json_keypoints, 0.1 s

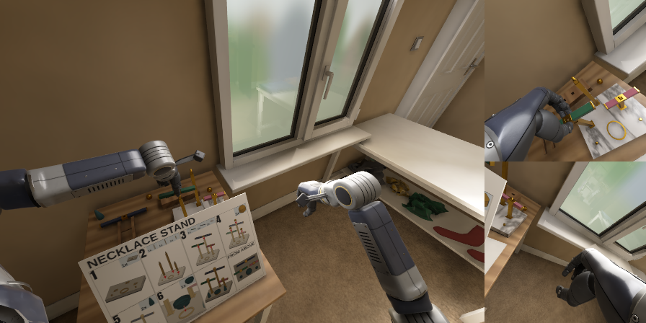R 504 -165 930, 0 0 -100, 95 30 0, 11, tips 15 29 124, 15 65 125, 6 43 74, -10 40 66, -22 39 60. L 537 266 944, -8 -4 -100, -88 -47 9, 11, tips 15 -34 124, 24 -59 126, 7 -60 125, -11 -43 56, -22 -42 51. Base. Head 4 39. Camera 119 7 1434, 77 6 -63, 7 -100 0
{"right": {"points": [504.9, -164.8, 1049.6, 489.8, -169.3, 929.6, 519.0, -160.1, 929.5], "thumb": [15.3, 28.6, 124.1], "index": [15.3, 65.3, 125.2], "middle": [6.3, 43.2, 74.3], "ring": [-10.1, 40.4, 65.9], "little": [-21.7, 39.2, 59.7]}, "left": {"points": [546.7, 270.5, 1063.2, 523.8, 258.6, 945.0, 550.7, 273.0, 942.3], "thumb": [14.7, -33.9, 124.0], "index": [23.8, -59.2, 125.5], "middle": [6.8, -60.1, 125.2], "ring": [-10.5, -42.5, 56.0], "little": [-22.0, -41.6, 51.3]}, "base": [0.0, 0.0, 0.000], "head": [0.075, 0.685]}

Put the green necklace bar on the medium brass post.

{"right": {"points": [505.1, -164.9, 1049.5, 490.0, -169.4, 929.5, 519.2, -160.2, 929.4], "thumb": [15.4, 28.8, 124.2], "index": [15.6, 64.6, 125.1], "middle": [6.1, 43.4, 73.8], "little": [-21.0, 39.3, 59.1]}, "left": {"points": [547.8, 271.0, 1061.4, 529.5, 261.3, 942.8, 546.9, 271.0, 941.0], "thumb": [16.8, -53.2, 117.4], "index": [21.9, -48.6, 121.6], "middle": [6.0, -51.0, 121.2], "ring": [-10.3, -42.4, 56.0], "little": [-21.4, -41.2, 51.8]}}
